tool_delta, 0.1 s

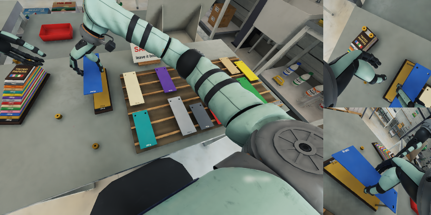R -233 327 333, 0 100 0, -94 0 -34, 53, tips 15 3 105, 18 69 105, 3 69 106. L -367 277 324, 71 69 14, 70 -72 -3, 30, tips 13 -18 104, 20 -60 106, 5 -61 105. Base. Head -26 49. Camera 425, 8 86 50, 100 -9 0

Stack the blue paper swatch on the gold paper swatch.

R502500504501499499485t501514500i500491499m500495500 L500500500500500500501t500501500i500500500m500500500 B500500500
